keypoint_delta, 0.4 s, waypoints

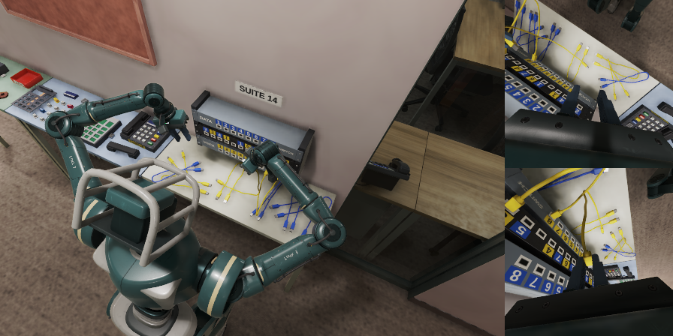R 22 882 659, -24 87 44, -64 19 -74, 14. L -227 830 734, 29 96 0, -95 29 15, 34. Base. Camera 1929, 3 81 59, 100 -4 0

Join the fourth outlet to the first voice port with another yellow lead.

R517410485463481509478474531 L527506504508497460507495492 B500500500
